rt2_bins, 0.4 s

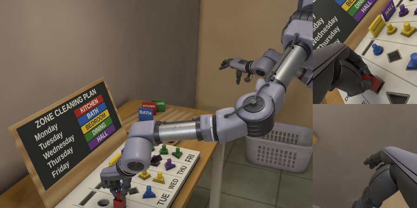R 482 -303 211, 52 -44 -74, 82 1 57, 96, tips 15 -12 123, 26 105 124, 5 106 125, -16 106 122, -40 102 103. L 418 660 85, 3 1 -100, -96 27 -3, 8, tips 15 -35 124, 21 -59 125, 5 -57 125, -12 -43 56, -28 -40 51. Base. Camera -170 1315 745, 53 -76 -38, -82 -57 0

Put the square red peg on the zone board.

0 128 128 128 128 128 128 0 128 128 128 128 128 128 128 128 128 128 128 128 128 128 128 129 129 122 129 123 128 255 128 128 128 128 128 128 128 128 128 128 128 128 128 128 128 128 128 128
